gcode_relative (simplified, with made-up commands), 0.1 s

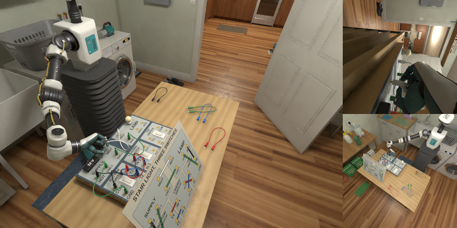R 521 -488 62, 78 28 -55, -26 96 13, 1, tips 17 36 105, 18 60 109, 6 44 66, -10 40 62, -21 39 56. Base. Camera 1027 -894 830, -29 68 -67, 91 41 3

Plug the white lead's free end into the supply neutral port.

G91 G1 X-0.5 Y0.2 Z0.4 A0.0 B0.0 C0.0 S10.3
M100 (index) 0.0 1.0 -0.3
M100 (middle) 0.0 0.1 1.4
M100 (base) -0.1 0.0 -0.1
